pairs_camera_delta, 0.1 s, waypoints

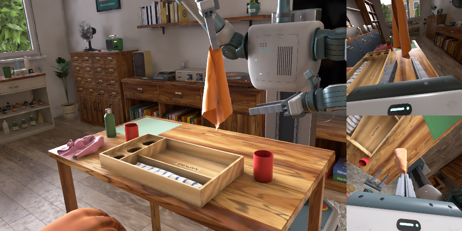R 154 -259 1074, 28 87 40, 0 -41 91, 2. L 298 -22 1033, -73 12 68, 64 -25 73, 50. Base. Camera 460, -6 -96 -28

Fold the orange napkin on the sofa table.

R: position x=-2 y=+0 z=+0 rotation rx=+12.9 ry=-0.5 rz=+0.8 grip=-2 | L: position x=+0 y=+0 z=+0 | base forward=+0 left=-1 turn_left=+0.0
